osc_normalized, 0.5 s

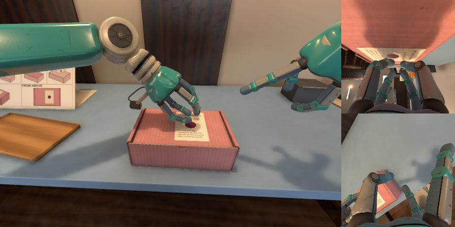R 431 -226 1010, 48 -2 -88, -88 2 -48, 29, tips 0 -21 123, 96 0 109, 0 21 123, -96 0 109. L 475 -39 943, -1 -71 -71, 73 48 -49, 18, tips 0 15 123, 19 0 124, 0 -16 123, -16 0 123. Base. Head 2 31. Camera 166 3 1127, 85 2 -52, 3 -100 0

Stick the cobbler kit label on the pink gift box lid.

[0.000, 0.003, 0.001, 0.000, 0.000, 0.000, 0.55, 0.000, 0.000, 0.000, 0.000, 0.000, 0.000, 0.000, 0.000, 0.000, 0.000, 0.000, 0.000, -0.189, 0.003, 0.038, 0.000, 0.000, 0.000, 0.70, 0.000, 0.000, 0.000, 0.000, 0.000, 0.000, 0.000, 0.000, 0.000, 0.000, 0.000, 0.000, 0.000, 0.000, 0.000, 0.000, 0.000]
